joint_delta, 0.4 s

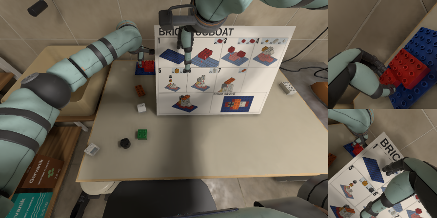R joints 114 64 -70 124 -133 108 -128, 441 -97 1130, 0 0 -100, 100 0 0, 81, tips 13 -10 103, 18 89 104, 3 90 105. L joints 84 24 -57 58 68 -81 66, 687 42 936, 2 4 -100, -99 13 -1, 27, tips 13 -17 104, 17 -57 105, 4 -56 105. Torso joints 225. Base. Camera 146 -9 1335, 54 -7 -84, -11 -99 2

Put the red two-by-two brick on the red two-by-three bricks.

L496496498495494508499485t501483496i500510497m500506498
